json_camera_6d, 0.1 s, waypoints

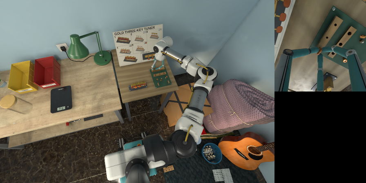R 155 -206 1186, -15 44 88, 24 88 -40, 10, tips 0 -10 200, 10 6 199, -10 6 199. Base. Camera 1049, 0 -41 -91
{"arm": {"position": [0.155, -0.206, 1.186], "rotation": [0.958, -0.158, 0.238, 0.245, 0.883, -0.400], "gripper": 0.010, "thumb": [0.000, -0.010, 0.200], "index": [0.010, 0.006, 0.199], "middle": [-0.010, 0.006, 0.199]}, "base": [0.000, 0.000, 0.000]}

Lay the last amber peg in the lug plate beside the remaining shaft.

{"arm": {"position": [0.155, -0.206, 1.186], "rotation": [0.958, -0.156, 0.240, 0.243, 0.888, -0.392], "gripper": 0.006, "thumb": [0.000, -0.009, 0.199], "index": [0.009, 0.005, 0.199], "middle": [-0.009, 0.005, 0.199]}, "base": [0.000, 0.000, 0.000]}
